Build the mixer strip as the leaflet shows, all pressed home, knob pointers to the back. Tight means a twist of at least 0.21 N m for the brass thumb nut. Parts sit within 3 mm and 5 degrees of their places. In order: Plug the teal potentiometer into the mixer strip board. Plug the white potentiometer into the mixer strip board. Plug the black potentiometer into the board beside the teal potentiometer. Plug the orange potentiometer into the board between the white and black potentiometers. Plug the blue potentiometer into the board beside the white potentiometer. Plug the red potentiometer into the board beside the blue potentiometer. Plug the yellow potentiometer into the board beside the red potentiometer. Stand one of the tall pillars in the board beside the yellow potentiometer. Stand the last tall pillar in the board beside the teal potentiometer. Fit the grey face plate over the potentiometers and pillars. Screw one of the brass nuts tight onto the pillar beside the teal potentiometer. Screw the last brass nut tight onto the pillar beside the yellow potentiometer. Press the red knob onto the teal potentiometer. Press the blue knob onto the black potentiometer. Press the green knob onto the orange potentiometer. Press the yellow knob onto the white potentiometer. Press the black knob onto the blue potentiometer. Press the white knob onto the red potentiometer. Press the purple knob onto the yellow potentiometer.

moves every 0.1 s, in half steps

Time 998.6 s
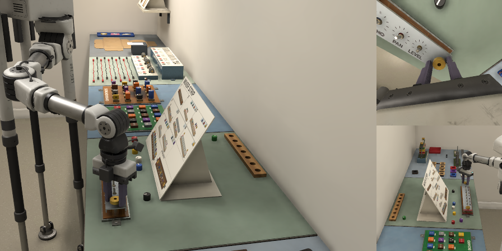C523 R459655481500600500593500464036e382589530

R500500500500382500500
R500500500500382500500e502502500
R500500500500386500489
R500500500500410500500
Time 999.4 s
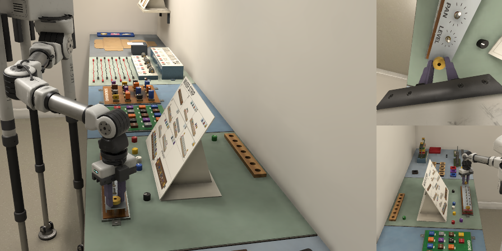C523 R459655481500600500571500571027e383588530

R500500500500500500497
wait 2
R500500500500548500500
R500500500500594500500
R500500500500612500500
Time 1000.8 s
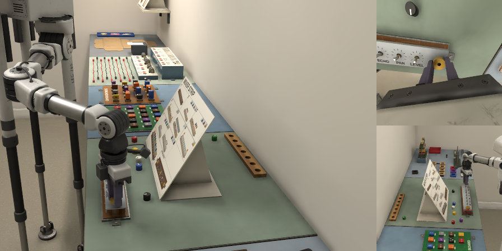C523 R459655481500600500552500415027e383590530

R502500500500538500500
R502500500500538500500
R502500500500542500500e500510502
R502500500500568500500
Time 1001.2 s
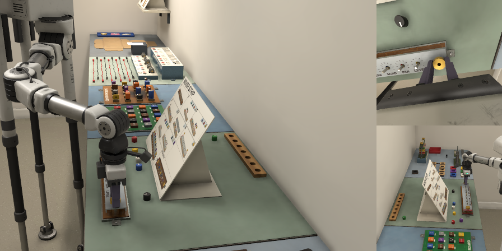C523 R459655481500600500525500403027e383591530

R502500500500596500500
R502500500500610500500
R502500500500612500500
R502500500498614500500
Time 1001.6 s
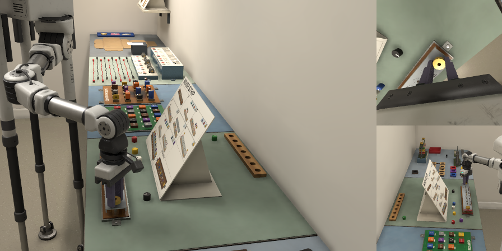C523 R459655481500600500451500413027e383592530

R502500500498614500500
R502500500500614500500
R502500500500612500500
R502500500500612500500
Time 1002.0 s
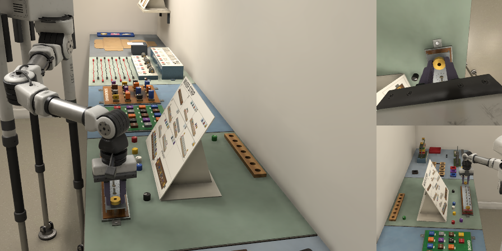C523 R459656481500600500402500479027e383593530

R502500500500614500500e502512502
R502500498498614500500
R502500498498614500500
R502500498500614500500
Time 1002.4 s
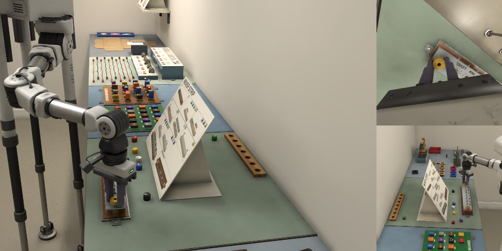C523 R459656481500600500419500559027e383595531

R502500500500614500500
R502500500500612500500
R502500500500608500509e503516503
R502500498500586500500
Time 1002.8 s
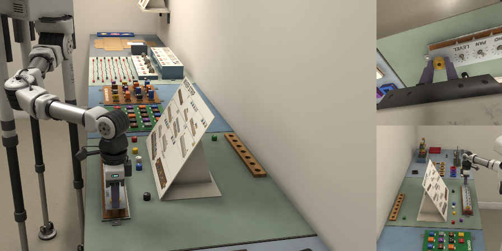C523 R459656481500600500489500599027e383597531

R502500500500554500500
R500500500500510500500
R500500500500466500500
R500500500500426500500
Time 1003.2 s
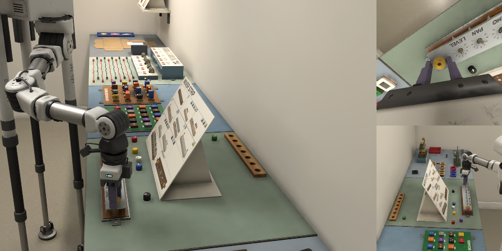C523 R459656481500600500501500600036e383597531

R500500500500396500500
R500500500500384500500
R500500500500382500500
R500500500500382500500
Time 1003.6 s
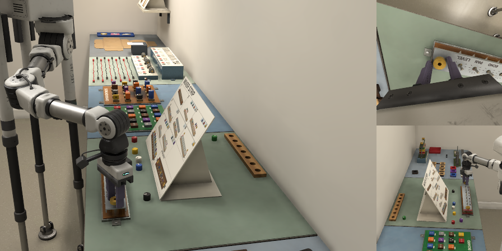C523 R459656481500600500428500569036e383595531

R500500500500382500500
R500500500500380500500
R500500500500380500500
R500500500500382500500
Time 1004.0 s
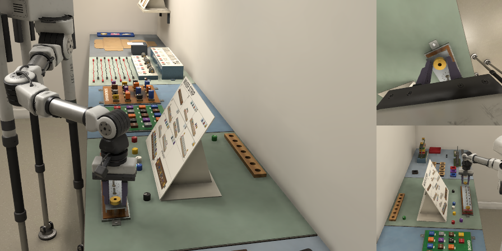C523 R459656481500600500401500488036e383593530

R498500500502382500500
R500500500502382500500
R500500500500382498500e500500498
R500500500500380498500
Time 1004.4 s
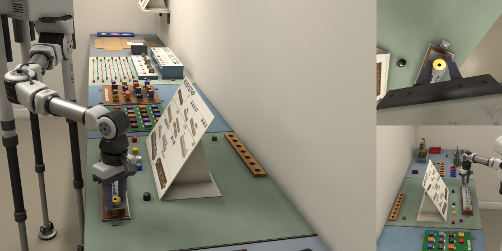C523 R459656481500600500446500416036e383592530

R500500500500380500500
R500500500500382500500
R500500500500382500500
R500500500500382500500
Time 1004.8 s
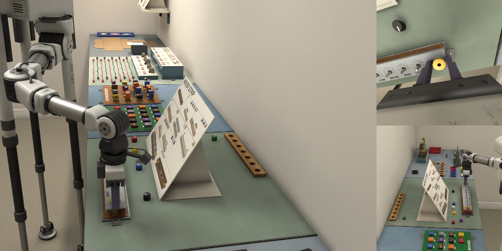C523 R459656481500600500531500405036e383590530

R500500500500382500500
R500500500502382500500
R500500500502382500500
R500500500500380500500e502502500
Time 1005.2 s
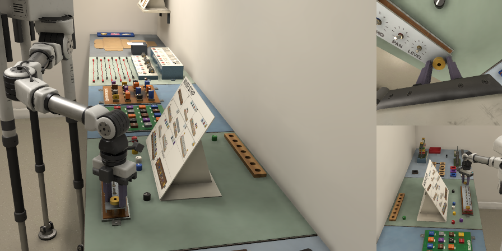C523 R459656481500600500593500463036e383589530

R500500500500380500500
R500500500500382500500
R500500500500386500488
R500500500500410500500
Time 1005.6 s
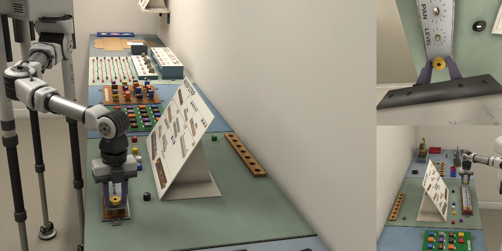C523 R459656481500600500588500548036e383589530

R500500500500440500500
R500500500500470500500
hold
hold
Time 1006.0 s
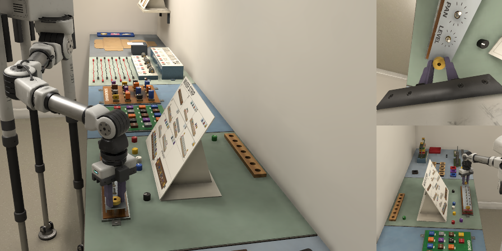C523 R459656481500600500571500571027e383588530

hold
hold
R500500500500548500500
R500500500500594500500
R500500500500612500500
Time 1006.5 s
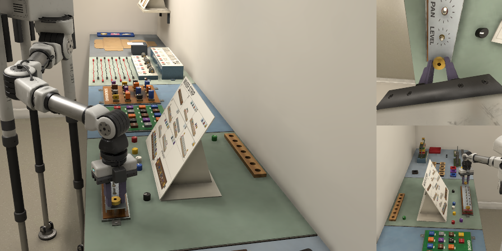C523 R459656481500600500590500543027e383588530

R500500500500612500500e502508500
R500500500500614500500
R500500500500614500500
R500500500500614500500
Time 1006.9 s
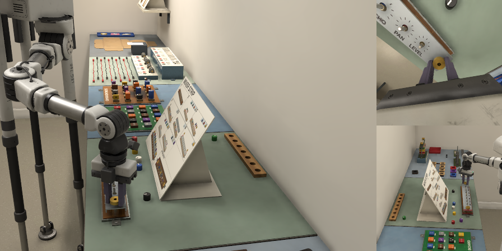C523 R459656481500600500592500461027e383589530

R500500500500612500500
R502500500500612500500
R502500500500614500500e500510502
R502500500500614500500
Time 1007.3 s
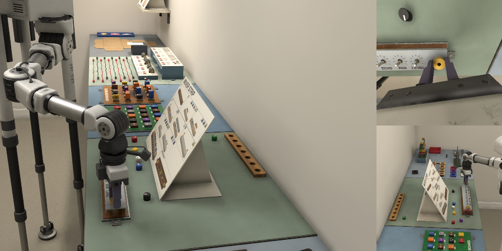C523 R459656481500600500532500405027e382590530

R502500500500614500500
R502500500500614500500
R502500500500614500500
R502500500500612500500
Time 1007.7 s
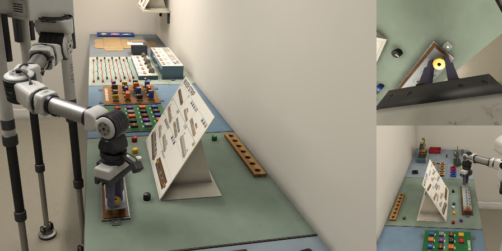C523 R459656481500600500451500413027e382592530

R502500500500612500500
R502500498500614500500
R502500498500614500500e504512501
R502500498500614500500
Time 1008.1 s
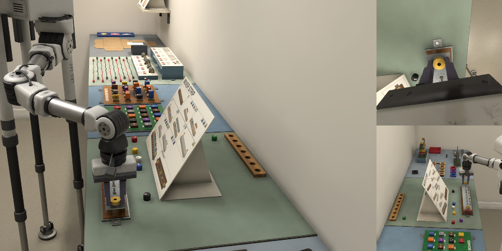C523 R459656481500600500402500479027e382593531

R502500498500614500500
R502500498500614500500
R502500498500614502500
R502500498500612502500
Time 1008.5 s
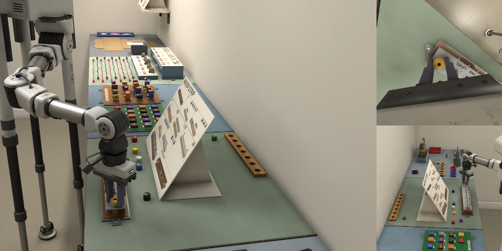C523 R459656481500600500419500559027e383595531

R502500498498612500500
R500500498498614500500
R500500498500610500510e501518504
R500500498500586500509
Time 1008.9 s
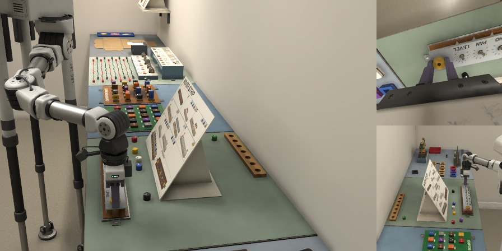C523 R459656481500600500489500599027e383597531

R500498500500554500500
R500498500500510500500
R500500500500466500500
R500502500500426500500
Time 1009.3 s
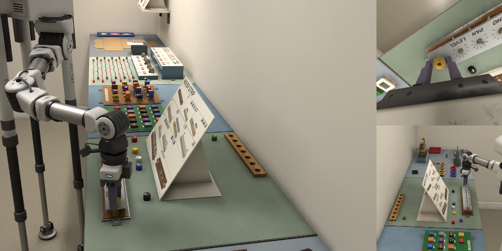C523 R459656481500600500501500600036e383598531

R500502500500396500500
R500500500500384500500
R500498500500382500500
R500500500500382500500
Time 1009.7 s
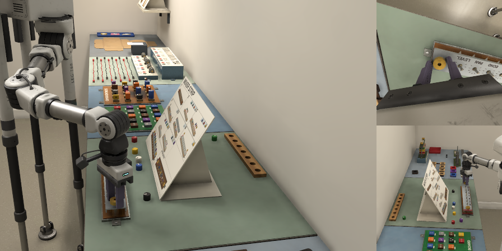C523 R459656481500600500428500569036e383595531

R500500500500380500500
R500500500500380500500
R500500500500382498500
R500500500500382498500
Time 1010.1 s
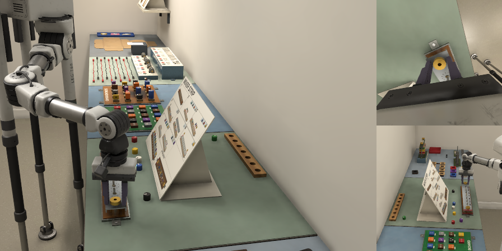C523 R459656481500600500401500488036e383593530

R500500500500382500500
R500500500500382500500
R500500500500382500500e500502500
R500500500500380500500
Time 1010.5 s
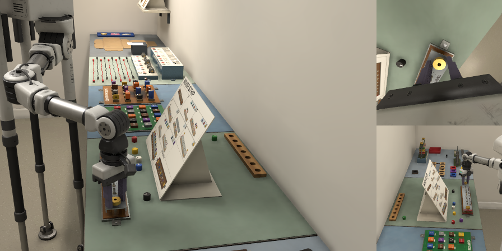C523 R459656481500600500446500416036e382592530

R500500500500380500500
R500500500500382500500
R500500500500382500500
R500500500500382500500
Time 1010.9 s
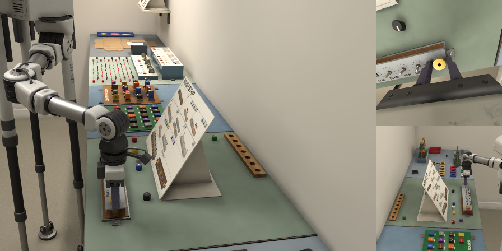C523 R459656481500600500531500405036e382591530

R500500500500382500500
R500500500502382500500
R500500500502380500500
R500500500500380500500
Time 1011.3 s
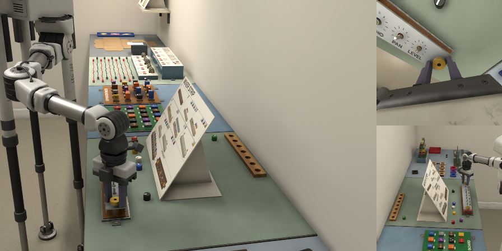C523 R459656481500600500593500464036e383589530

R500500500500382500500
R500500500500382500500
R500500500500386500488e502502500
R500500500500410500500
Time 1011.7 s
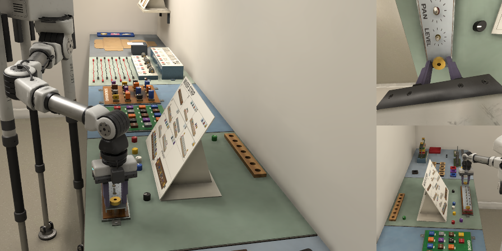C523 R459656481500600500588500548036e383588530

R500502500500440500500
R500500500500470500500
hold
hold
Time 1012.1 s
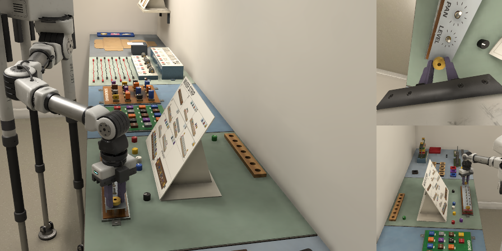C523 R459656481500600500571500571027e383588530

hold
hold
R500500500500546500500
R500500500500594500500
R500500500500612500500
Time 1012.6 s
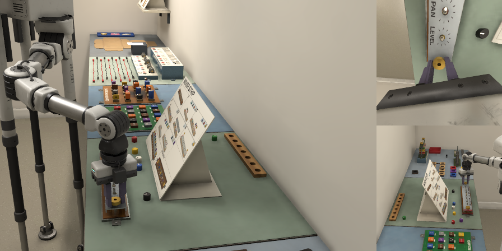C523 R459656481500600500590500543027e383589530

R500500500500614500500
R500500500500614500500
R500500500500614500500e502510500
R500500500500614500500
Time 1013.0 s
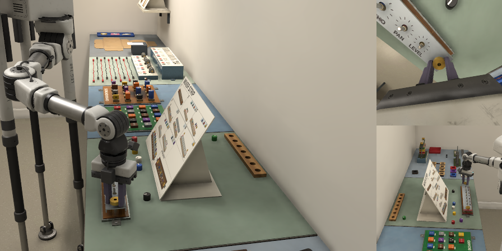C523 R459656481500600500592500461027e383590530

R500500500500614500500
R502500500500612500500
R502500500500612502500
R502500500500614502500
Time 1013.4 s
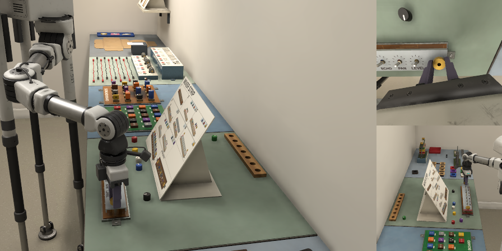C523 R459656481500600500533500405027e383590530

R502500500500614500500
R502500500498614500500
R502500500498614500500e500512502
R502500500498614500500
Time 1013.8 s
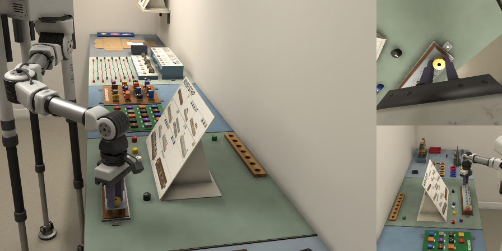C523 R459656481500600500451500413027e383592530

R502500500500614500500
R502500498498612500500
R502500498498612500500
R502500498498614500500
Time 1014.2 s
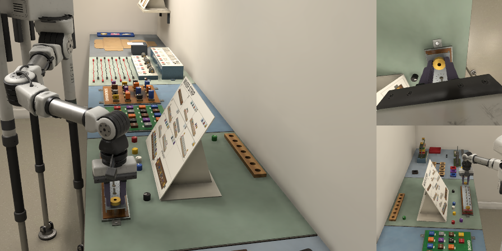C523 R459656481500600500402500479027e383593531

R502500498498614500500
R502500498498614500500
R502500498498614500500
R502498498498614500500
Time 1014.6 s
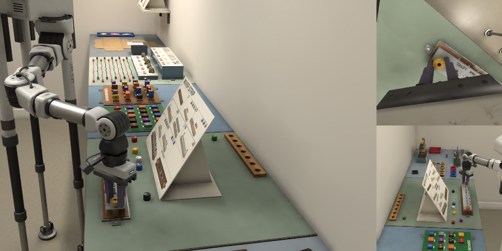C523 R459656481500600500419500559027e383594531

R502498498500614500500e499514504
R502498498500612500500
R500498498498608500509
R500498498498586500500
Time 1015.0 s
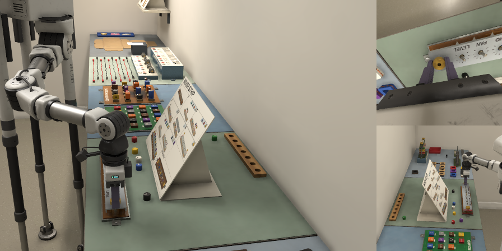C523 R459656481500600500489500599027e383597531

R500498498500554500500
R500500500500510500500
R500502502500468500500
R500500500500426500500
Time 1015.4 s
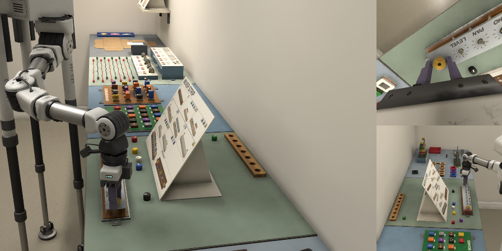C523 R459656481500600500501500600036e383597531

R500500500500398500500
R500500500500386500500
R500500500500382500500
R500500500500382500500
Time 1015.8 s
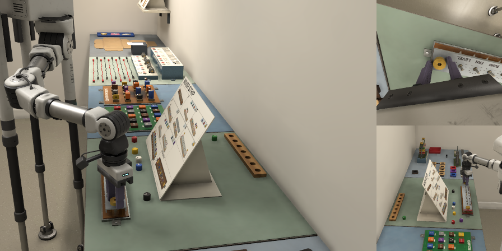C523 R459656481500600500428500570036e383595531

R500500500500382500500
R500500500500382500500
R500500500500382500500
R500500500500384500500e500500500
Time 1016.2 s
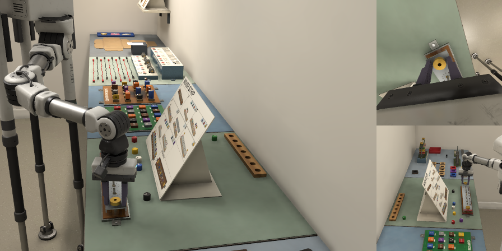C523 R459656481500600500401500490036e383593530

R500500500502384500500
R500500500502382500500
R500500500500382500500
R500500500500382498500
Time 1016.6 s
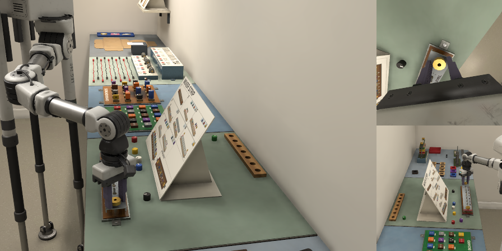C523 R459656481500600500444500417036e383592530

R500500500500382500500
R500500500500384500500
R500500500500384500500
R498500500500382500500
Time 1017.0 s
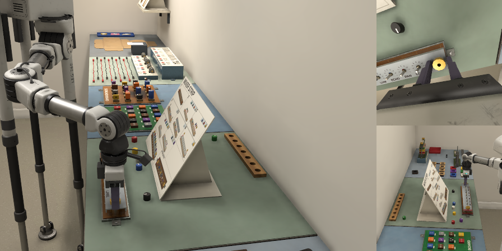C523 R459656481500600500527500404036e383590530

R500500500502382500500
R500500500502382500500e502500500
R500500500500388500488
R500500500500412500500
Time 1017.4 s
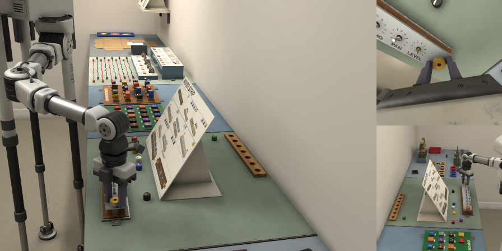C523 R459656481500600500591500458036e383590530

R500500500500440500500
R500500500500470500500
hold
hold
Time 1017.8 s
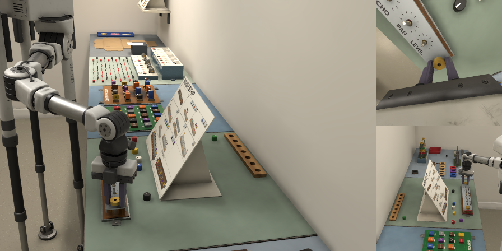C523 R459656481500600500599500485029e383589530

hold
hold
R500500500500546500500
R500500500500592500500
R500500500500610500500
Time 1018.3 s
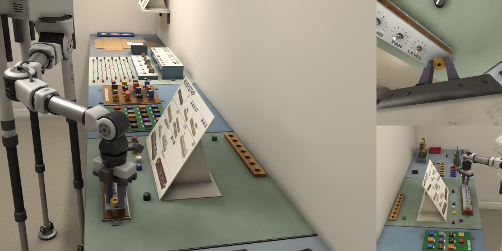C523 R459656481500600500583500445029e383589530

R500500500500610500500e502510500
R500500500500610500500
R500500500500612500500
R500500500500612500500
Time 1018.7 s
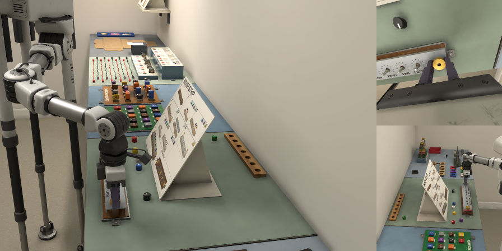C523 R459656481500600500516500401029e383591530

R500500500500612500500
R500500500500612500500
R500498500500610500500
R502498500500610502500e503510503
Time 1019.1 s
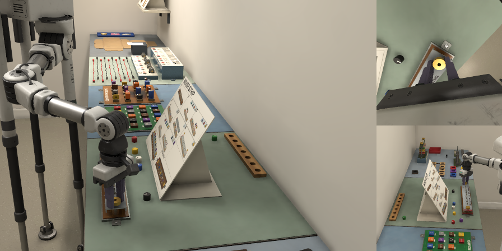C523 R459656481501600500438501421029e382591530

R502498500500612502500
R502498500498612500500
R502498500498612500500
R500498500500610500500
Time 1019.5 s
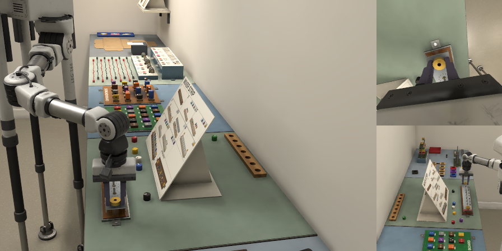C523 R459657481500600500400500493029e383593531

R502498500500610500500
R502498500500612500500
R500500500500476500500
hold
